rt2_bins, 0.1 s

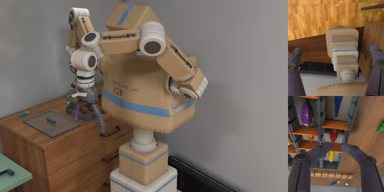R -124 -555 64, -25 -2 -97, 9 -100 0, 15, tips 0 -15 146, 0 16 147. L 401 82 294, 0 0 -100, 0 -100 0, 126, tips 0 75 146, 0 -74 147. Base. Camera 1123 956 856, -71 -60 -38, -65 76 0

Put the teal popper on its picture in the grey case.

0 139 122 130 130 125 155 228 128 128 128 128 128 128 128 128 128 128 128 128 0 128 128 128 128 128 128 128 128 128
